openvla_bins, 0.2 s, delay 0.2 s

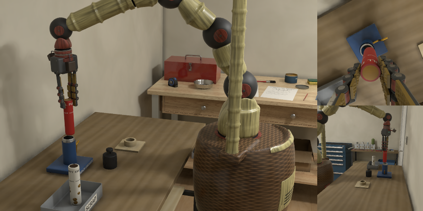R -348 -15 1640, 2 95 32, 65 -25 72, 34. Camera 1628, 0 -95 -31

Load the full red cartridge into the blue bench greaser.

129 127 128 128 128 128 59
